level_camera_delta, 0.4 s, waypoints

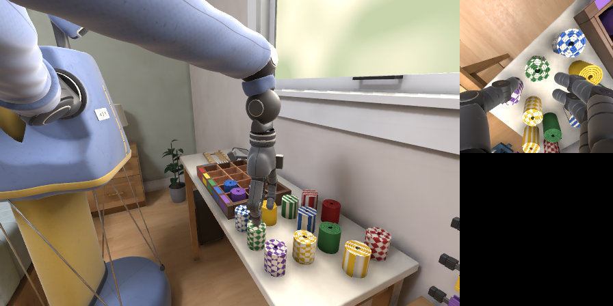R 70 318 494, -1 100 1, 38 0 93, 56, tips 0 -40 177, 15 38 178, -15 39 178. Base. Camera 434, -1 31 95, 100 3 0

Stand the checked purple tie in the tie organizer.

R525512425499500499501t500501500i500500500m500500500 B500500500
